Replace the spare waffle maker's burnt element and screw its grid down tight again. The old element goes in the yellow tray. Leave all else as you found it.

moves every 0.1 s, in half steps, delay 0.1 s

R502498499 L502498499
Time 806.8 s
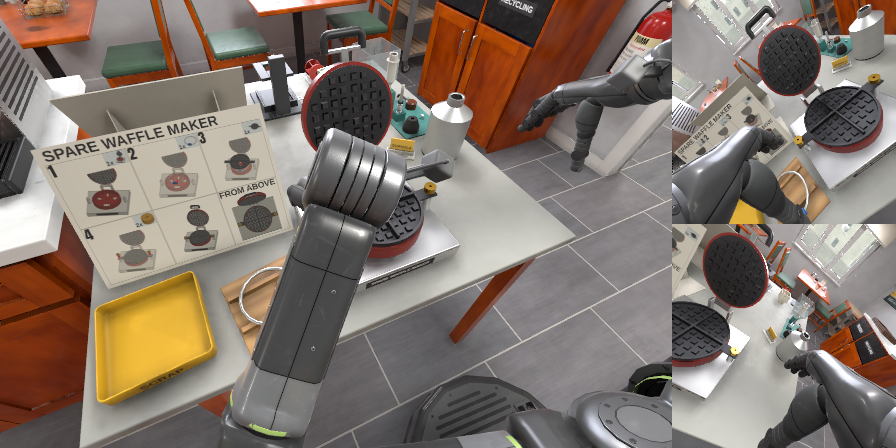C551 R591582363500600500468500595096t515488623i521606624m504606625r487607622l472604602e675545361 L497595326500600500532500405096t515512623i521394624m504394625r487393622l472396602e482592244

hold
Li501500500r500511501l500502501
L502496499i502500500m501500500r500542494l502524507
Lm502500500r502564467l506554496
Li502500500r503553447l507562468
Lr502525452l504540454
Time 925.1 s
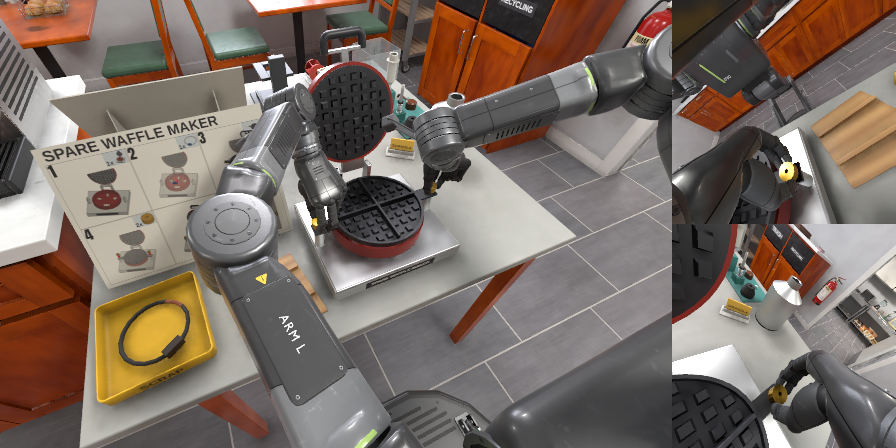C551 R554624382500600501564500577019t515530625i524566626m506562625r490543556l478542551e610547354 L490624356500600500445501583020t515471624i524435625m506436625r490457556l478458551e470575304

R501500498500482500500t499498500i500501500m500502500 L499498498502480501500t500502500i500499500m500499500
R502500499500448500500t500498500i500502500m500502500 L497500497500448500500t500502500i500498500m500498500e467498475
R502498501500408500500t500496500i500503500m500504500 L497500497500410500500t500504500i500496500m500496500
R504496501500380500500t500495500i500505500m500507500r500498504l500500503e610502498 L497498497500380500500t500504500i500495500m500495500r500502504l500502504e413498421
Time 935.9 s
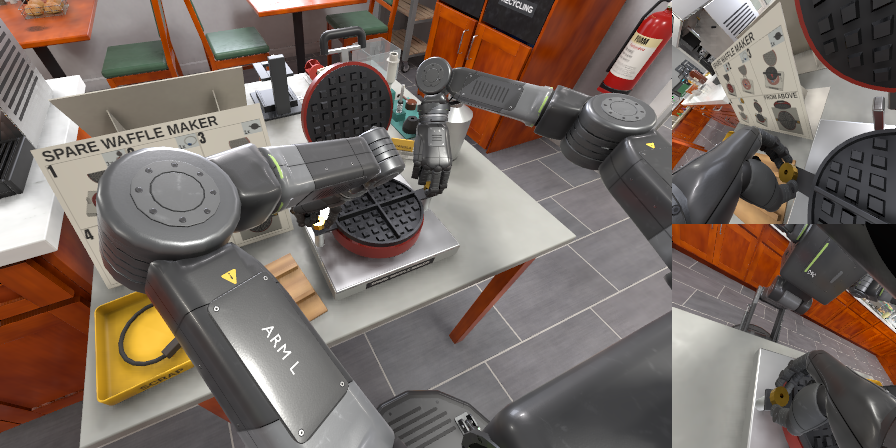C551 R553624383500600501490501401021t515528624i524565625m506564625r490540564l479539558e610576362 L490624356500600499592500461022t516472624i524436625m506436625r490460564l479461558e465551292

R502498499499628502500r500500497l501501497e628492492 L501498496502626499500t500486496i499507498m499506498r500500497l501499498e422516411
R501498498499622502500 L501498496502620499500t500485496i499508498m499507497l500500498
R501496496499612502500r500500497e603480478 L501498496502612501500t501484495i499509497r500500497l500500498e450520429
R503498497499598502500m499492497r500500497l500500498 L501498498502598501500m500508497r500500497l500500498
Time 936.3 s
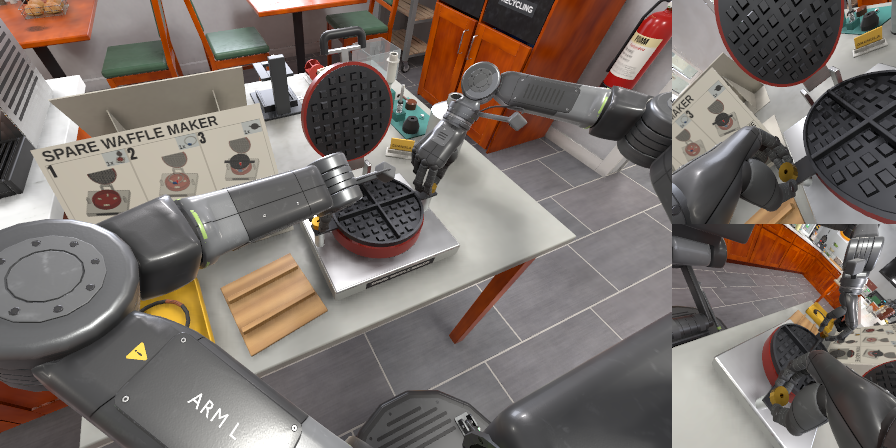C551 R553624383501600501419501442020t515529624i524564625m507564625r490540561l479540555e634574361 L490624356500600500532500405021t515471624i524436626m506435625r490460561l479461555e450553275

R503496497501586502500 L501496498501586498500i498510497l500499498
R501496496501578502500r500501497l500500498e545466479 L501496498501578498500r500499497l500499498
R501496496501576502500e530448479 L501496498501574498500
R501496496501574502500 L501496498501574498500e482562499
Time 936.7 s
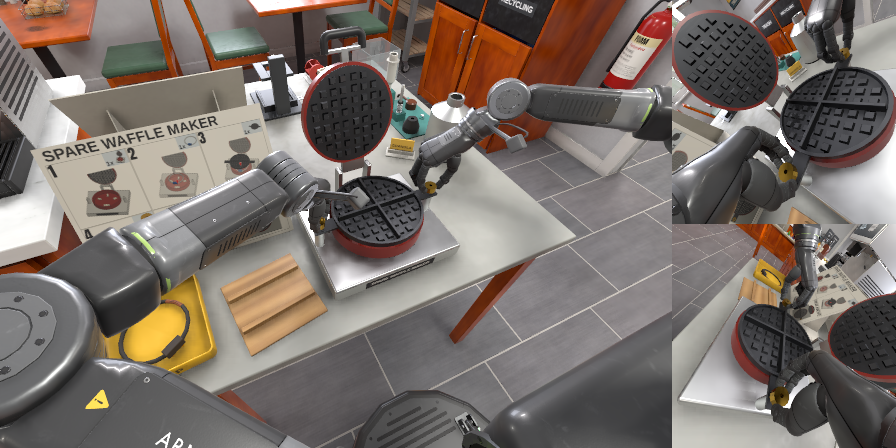C551 R553624383500600500400501497020t515529624i524564625m506564625r491540558l479540553e647569357 L490624356500600500474500403021t515471624i523436625m506436625r491460558l479460553e444557267

R501496496499572502500t503515496r499501499l500501499 L501498498501574498500r499499499l500499499
R501498496500572500500 L499498498502572501500
R501498496500574500500e486460492 L501498498502574501500
R501498496500574500500r500501499l500501499e482492504 L501496498500574500500r500498499l500499499
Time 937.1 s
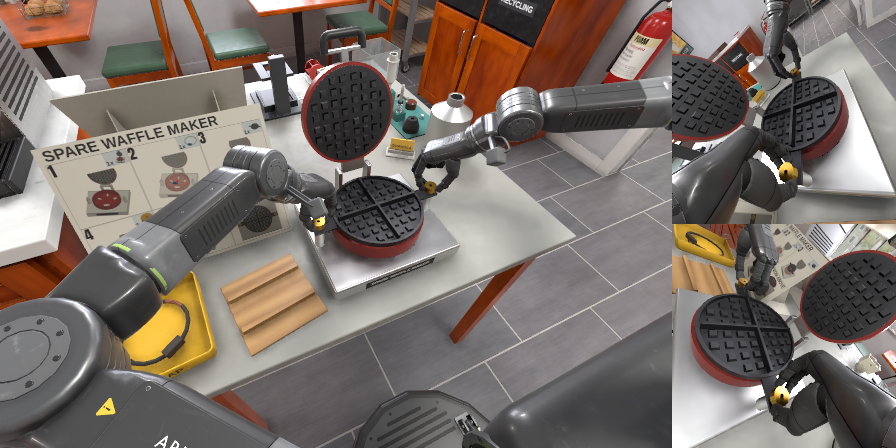C551 R553624383500600500410500544020t515529624i524564625m506564625r490541557l479541552e649558353 L490624356500600500432500427021t516471624i523436625m506436625r490459557l478459552e442569268

R501498498500574500500 L501496498500576500500
R499498498500582500500 L501498498502582501500e526524557
R499496496501596498500 L501498498502596501500
R499498498501610498500 L501498498500608500500
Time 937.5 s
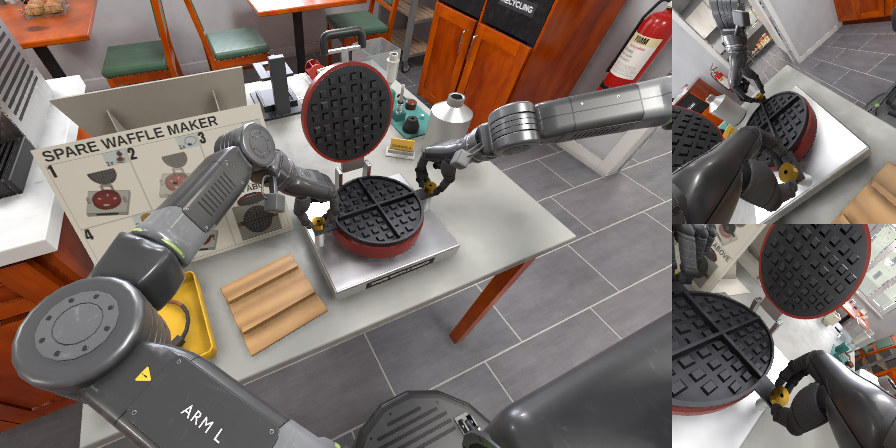C551 R554624383499600500446500584020t515529624i524564625m506564625r490542556l478542551e645555353 L490624356500600500404500473021t516471624i523436625m506436625r490457556l478458551e445575276

R499498498502620499500 L501498498500620500500e576508603
R499498498502626499500 L501498498500626500500
R499496498501628498500e378496507 L501498498501626502500
R499496498501620498500 L501498498499618502500e592486576
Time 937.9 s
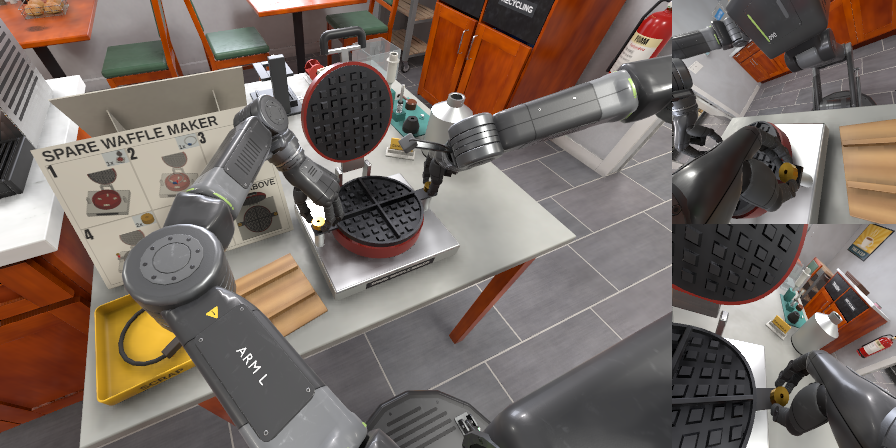C551 R553625383499600500524500597020t515529624i524564625m506564625r490542556l478542551e626551356 L490625356502600500414501551021t516471624i523436625m506436625r490457556l478458551e458577294

R499496498501578498500 L501496498499576502500
L501496498499534504500
Lt499484495
hold
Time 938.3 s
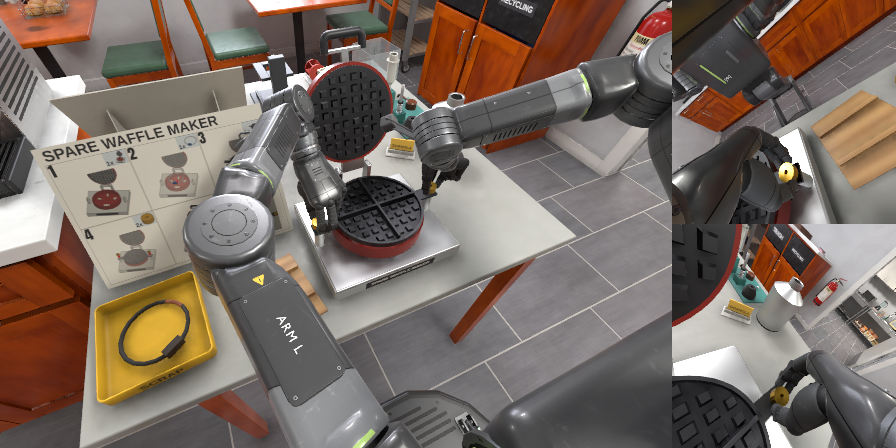C551 R553624383500600501564499577020t515529624i524564625m506564625r490542556l478542551e612552356 L490625356501600500445501583021t516472624i523436625m506436625r490457556l478458551e469575304

hold
Rt501508498i499496499m500496499 Lt500492498i500504499m500503499
R501496498500498500500t499500500i500499500m500499500 L501496498500498500500t501500500i500499500m500501500
R501498498500490500500t500499500i500501500m500501500 L501496496500490500500t501501500m500499500
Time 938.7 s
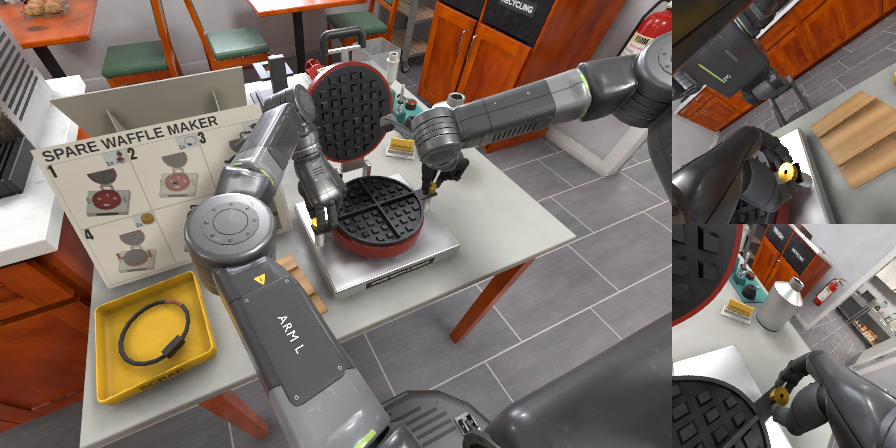C551 R553624383500600501564499577020t515529624i524564625m506564625r490542556l478542551e612552356 L490625356500600500445501583021t515472624i524436625m506436625r490457556l478458551e470575304

R501498498500474500500t500498500i500502500m500502500 L501498496500474500500t501502500i499498500m500499500
R501498498500436500500t500498500i500503500m500502500e550492499 L499498498502436501500t501502500i500498500m500498500e457502468
R501498498500400500500t500497500i500503500m500503500 L499498498502398501500t501502500i500497500m500497500
R503498497500378500500t500496500i500505500m500505500r500500503l500499503e613504495 L499496496500376500500t500503500i500497500m500496500e411496413
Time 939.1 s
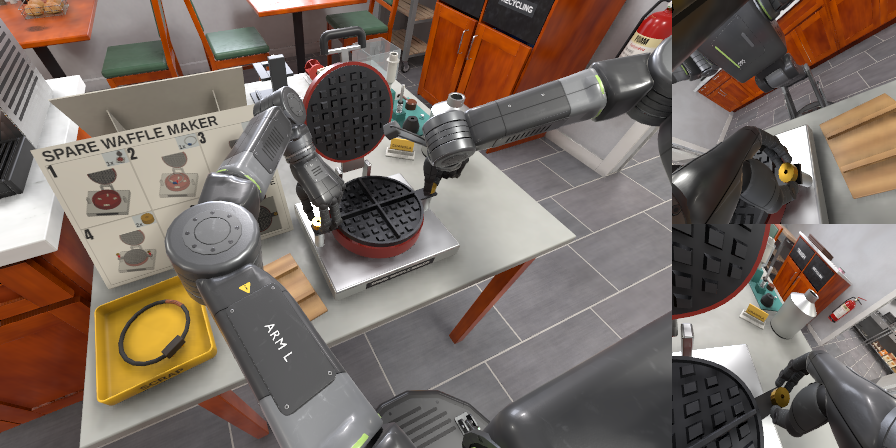C551 R553625383500600500539500592026t515526624i524567626m506566626r490542556l478542551e616551356 L490625356500600500423500564026t516474624i523433626m506434626r490457556l478458551e466576301

R503496497500372500500r500499504 L501498496501372498500t500502500i500497500
R503496497500380500500t500499500r500498508l501498506e610526490 L502496499501380498500i500497500m500498500r500501502l500501501e427484402
R502498499500388500500i499501500l500499503e593522485 L502496499501388498500t499501500r500503503l501503503
R502498499500400500500m501500500l500500503 L502496499501400498500m500499500r500502506l500501504
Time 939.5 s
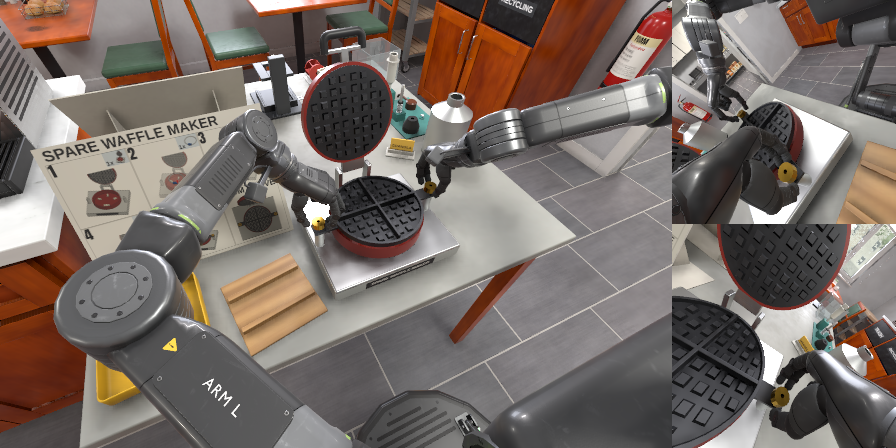C551 R553624382501600500458500591033t515523624i524571626m506571626r490540562l479540555e638553355 L490624356500600500401500487032t516476624i523430626m506430625r490458557l478458551e449574283

R502498501499412502500r500500502l500500502e548518490 L501498498502410499500r500501504l501502504
R502498501499420502500r500500502 L501496498502420499500r500500503l501501506
R502498501499424502500 L501496498502424501500r500500502
R502498501499426502500l500500501e517562513 L501498498500426500500r500500502e503440472
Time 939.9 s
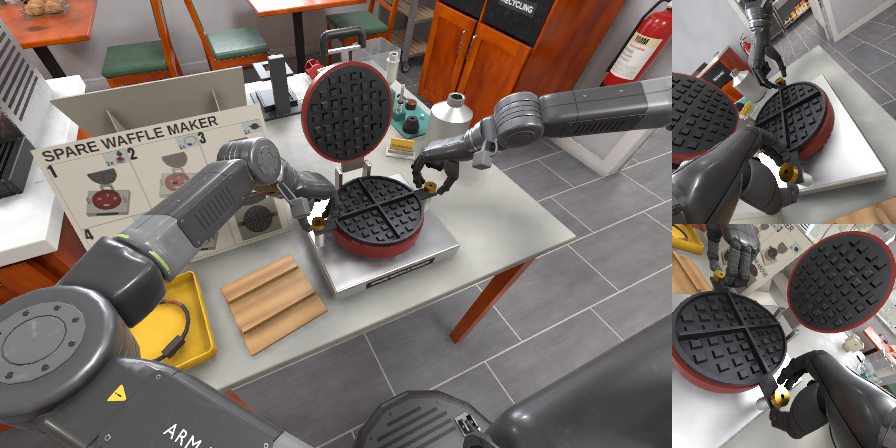C551 R553624382501600500414500551033t515523624i523571626m507571626r490540565l478540558e648557353 L490624356500600500426500433033t515477624i523429626m506430625r490459562l479461557e443568270

R500498500500428500500e508582519 L502498499500428500500r500500502
R502500501500428500500e497584520 L502496499500430500500r500500502l500500501
R502498499500428500500l501499501 L503496497500428500500r500500502e522444502
R502500499500428500500 L501498496500428500500r500500502e514478510
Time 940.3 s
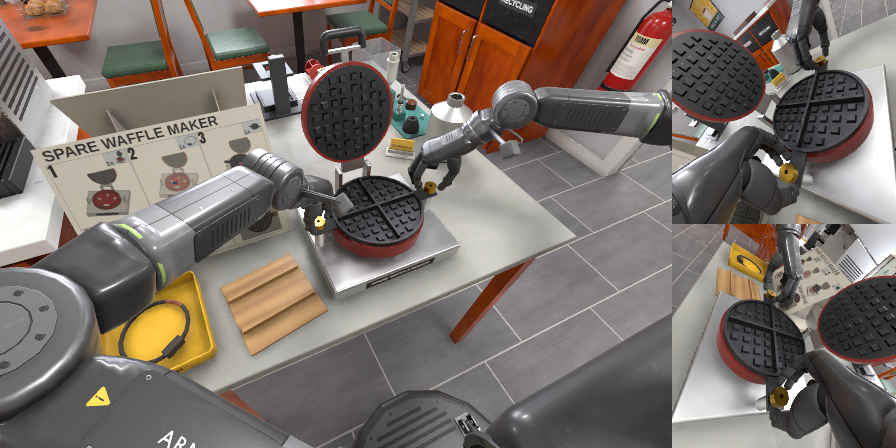C551 R553624383500600500400500504033t515523624i523571626m507571626r490540566l478540559e650570356 L490624356500600500467500406033t515477624i523429626m506429625r490460564l479461559e445556266

R499496498502428501500 L501498498500428500500e500512515
R499498498500426500500 L500498500500426500500e503522528
R498498499500412500500 L500498500500412500500
R500498500500396500500 L502498501500394500500
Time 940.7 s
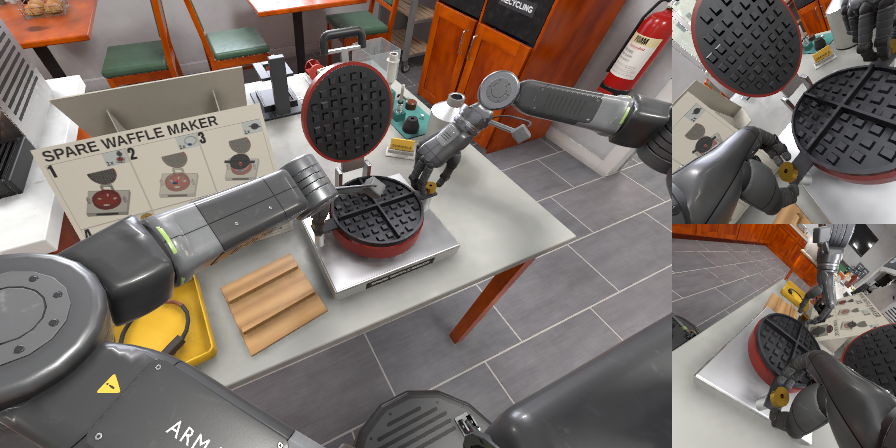C551 R553624383500600500410500456033t515523624i523571626m507571626r490540566l479539559e643576359 L490625355500600499516499401033t515477624i523429626m506429625r490460566l479461560e447555269

R501498498500382500500 L502496501500382500500e565472583
R501498498501376498500 L502498499499376502500
R499498498501370498500e361492501 L501496498499370502500e585482595
R499498498501372498500e373472489 L501498498499372502500
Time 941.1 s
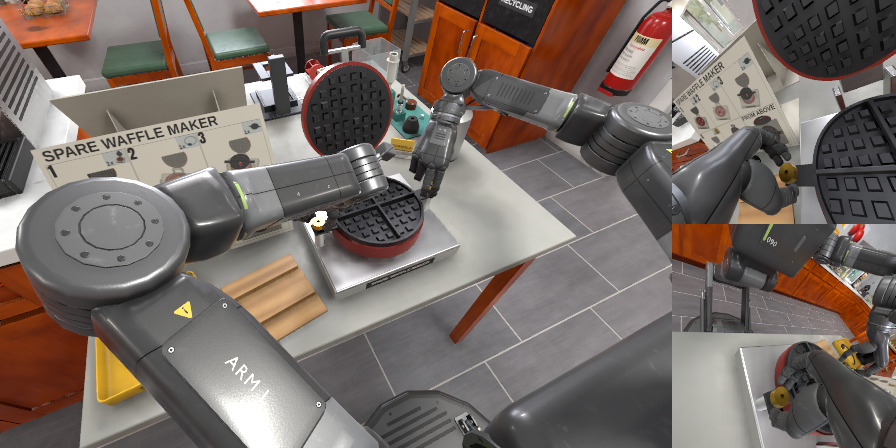C551 R553624383499600500470500405033t515523624i523571626m507571626r490540566l479539559e622580363 L490624356501600500582500443033t515477624i523429626m506429625r490460566l479461560e457551283

R501496498503406497500 L503498497498404501500
R502494499503454497500 L503498495498452499500
R502496499e485490496
hold
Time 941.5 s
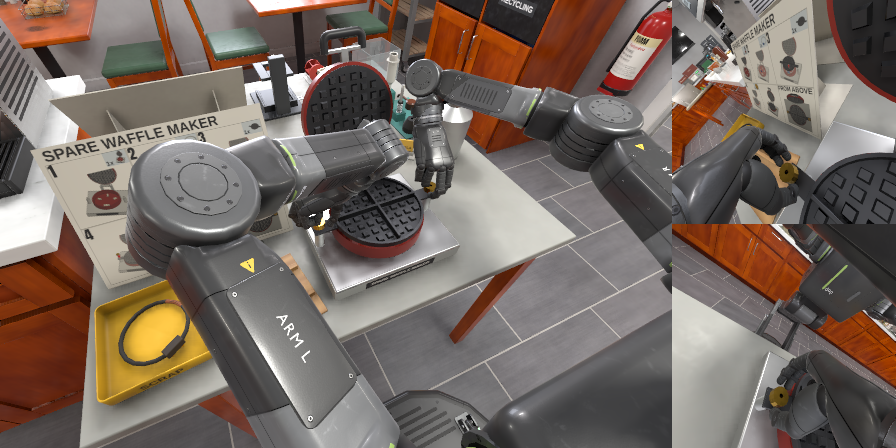C551 R553624383499600500522500403033t515523624i523571626m507571626r490540566l479539559e605576362 L490624356500600500600500493033t515477624i523429626m506429625r490460566l479461560e468551295

R501498498
hold
hold
Ri500498500m500498500 Li500502500m500501500
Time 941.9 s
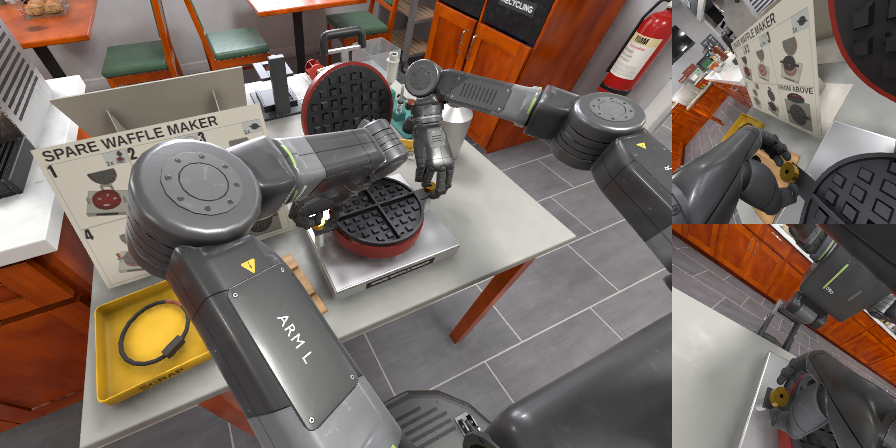C551 R553624383500600500522500403033t515523624i523571626m507571626r490540566l479539559e605575361 L490624356501600500600499493033t515477624i523429626m506429625r490460566l479461560e468551295

Rt500504500i500494500m500494500 Lt500496500i500505500m500505500
R501498496500502500500 L501498498500502500500i500505500
R501498498500504500500t500504501i500494500m500494500 L501498498500504500500t500496500i500506500m500505500
R501498498500508500500t500504500i500494499m500494499 L501498498500508500500t500496500i500506500m500505500
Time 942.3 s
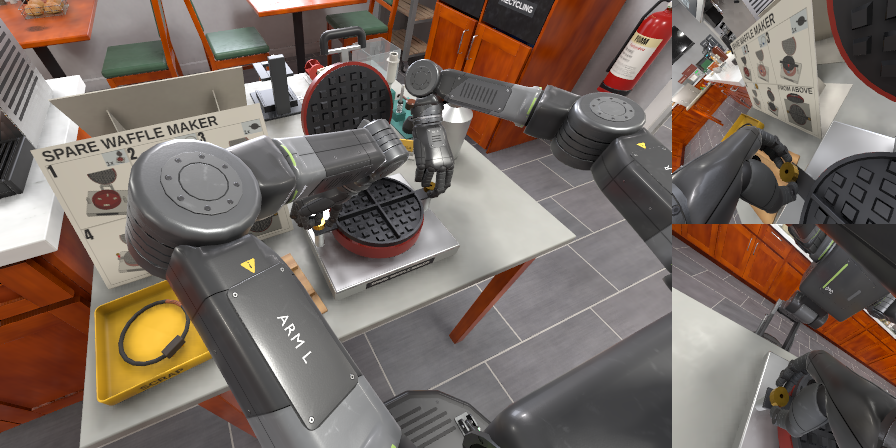C551 R553624383500600500521500402025t515526624i523566626m507566626r490540566l479539559e605575361 L490624356501600500600499492026t515474624i523433626m506434626r490460566l479461560e468551295

R501498498500518500500t501500500i500499500m500498500 L501498498500520500500i500501500m500505500
R502498499502558501500t501506498i500496499m499496498r500500499l500500499 L501498498500558500500t500498500i500503499m500502499
R502500499502600501500t501513496i499494498m499494497r500500497l500500497e589504509 L501498498500600500500t500492498i499506498m500503498r500500498l500499498e445496440
R502498499499624502500t502518495i499491497m499492496 L501498498500622500500t501486496i499509497m500506497r500500497l501500497
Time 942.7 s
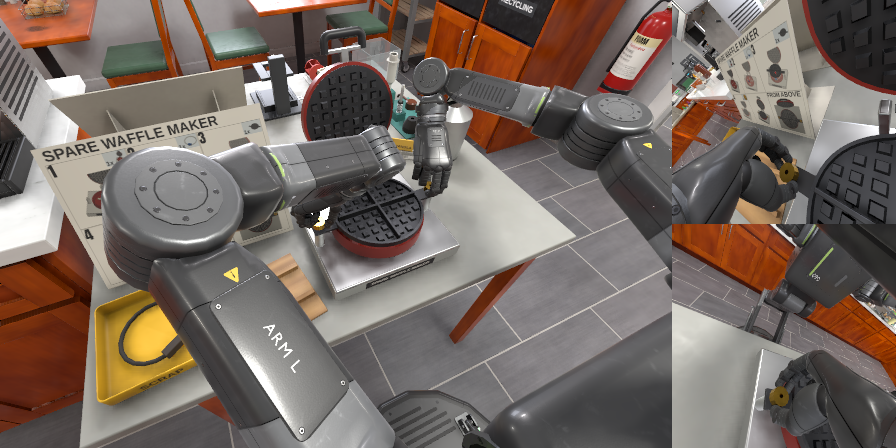C551 R553625383501600501496501400022t515527624i524564626m506564626r490540566l479539559e609576362 L490624356501600499594499467023t516473625i524435626m506437626r490460566l479461560e465551292

R502496499499630502500t502516496m500492497r500500497e630494495 L503498497500628500500t501483495i499509497m500507497e422516413
R502496499499624502500i498491498m500491497r500500497l501501498 L501498498502622499500i499510497m500508497r500500497l501500497
R502496499501614502500l501501498e609482479 L501496496502614499500r500500497e444520423
R501496498501602502500r500500497l501501498 L501496498502602499500l500500497
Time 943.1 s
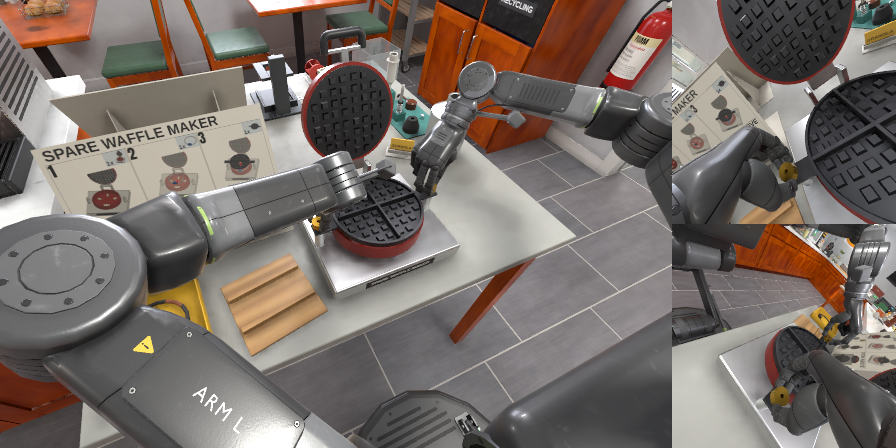C551 R553625383501600500423501437020t514529624i524563625m506564625r490540562l479540556e632575361 L490625356500600499538499408020t516471624i524436625m506437625r490460562l479461556e451553276

R503496497501590502500t503516495r500500497l500500498 L501496498501590498500r500500497l500500498e474516458
R503498497499582502500e551470478 L501496498501580498500
R502496499501578502500r500501497l500500498e535452478 L501496498501576498500r500499497l500499498
R501496498501576502500 L502496499501576498500e478568496
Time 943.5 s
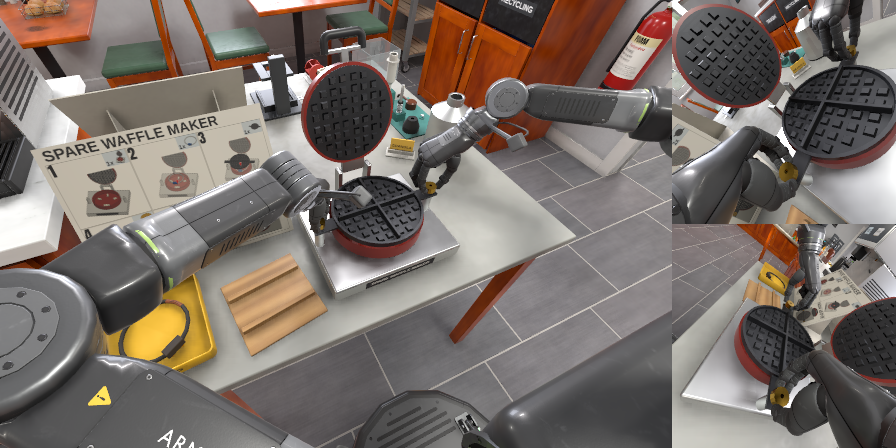C551 R553625383501600500400501492019t514529624i524563626m506563625r490540559l479540553e647570357 L490625356499600499478499402020t516471624i524436625m506437625r491460559l479461554e445557267

R501496496501574502500e508436479 L502496499501576498500e479594509
R501498496500574500500i499491497r499501499l500501499 L501498498501574498500r499499498l500499499e487592517
R501496496500574500500e486454490 L501496498501574498500
R501496496500574500500e485490502 L501496496500576500500
